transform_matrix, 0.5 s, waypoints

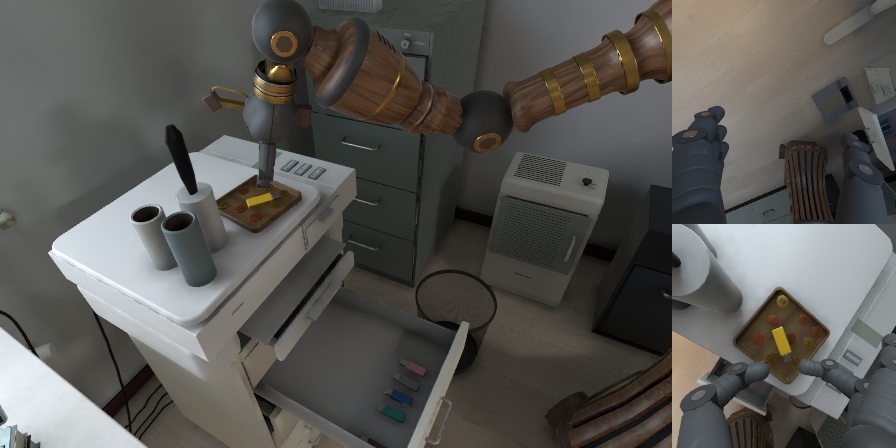R 680 -512 482, 23 -22 -95, -29 -94 15, 29, tips 0 -24 129, 23 102 129, 0 23 131, -23 103 129. L 699 238 389, 0 0 -100, 0 -100 0, 126, tips 0 76 145, 23 -74 147, 0 -74 147, -23 -74 147. Camera 772 78 852, -26 -72 -65, -92 39 -7
right matrix: 0.926 -0.295 0.234 0.680 -0.245 -0.944 -0.219 -0.512 0.286 0.146 -0.947 0.482; gripper: 0.029; thumb: 0.000 -0.024 0.129; index: 0.023 0.102 0.129; middle: 0.000 0.023 0.131; ring: -0.023 0.103 0.129
left matrix: 1.000 0.002 0.000 0.699 0.002 -1.000 0.000 0.238 0.000 0.000 -1.000 0.389; gripper: 0.126; thumb: 0.000 0.076 0.145; index: 0.023 -0.074 0.147; middle: 0.000 -0.074 0.147; ring: -0.023 -0.074 0.147

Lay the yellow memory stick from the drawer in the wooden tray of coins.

right matrix: 0.927 -0.294 0.234 0.680 -0.244 -0.945 -0.219 -0.512 0.285 0.146 -0.947 0.482; thumb: 0.000 -0.025 0.129; index: 0.023 0.102 0.130; ring: -0.023 0.102 0.129
left matrix: 1.000 0.003 -0.001 0.698 0.003 -1.000 0.000 0.239 -0.001 0.000 -1.000 0.389
